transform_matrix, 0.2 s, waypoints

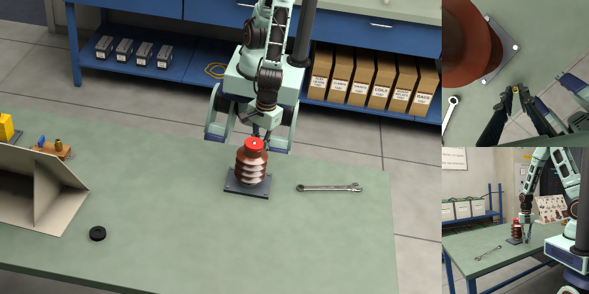R 348 83 46, 0 0 -100, -45 -89 0, 16. Base. Camera 1736 218 1205, -75 -14 -64, -25 97 8
matrix: 0.892 -0.451 -0.001 0.348 -0.451 -0.892 0.000 0.083 -0.001 0.000 -1.000 0.046; gripper: 0.016
base: 0.000 0.000 0.000

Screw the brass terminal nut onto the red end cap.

matrix: 0.981 -0.196 0.001 0.352 -0.196 -0.981 0.001 0.083 0.001 -0.001 -1.000 0.089; gripper: 0.007
